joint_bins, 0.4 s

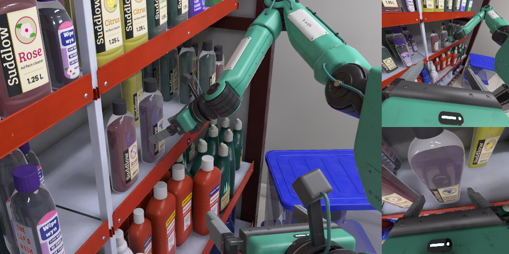R joints 26 108 -49 138 -155 69 108, 433 -570 1161, 58 -57 -58, -70 -72 1, 110. L joints 54 32 -25 112 -68 76 -35, 512 64 1363, -10 -95 -29, -98 14 -10, 110. Torso joints 786. Camera 745 417 1713, -33 -82 -47, -93 37 0

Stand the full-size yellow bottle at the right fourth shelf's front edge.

131 134 128 140 139 130 129 255 128 128 128 127 128 128 128 255 128
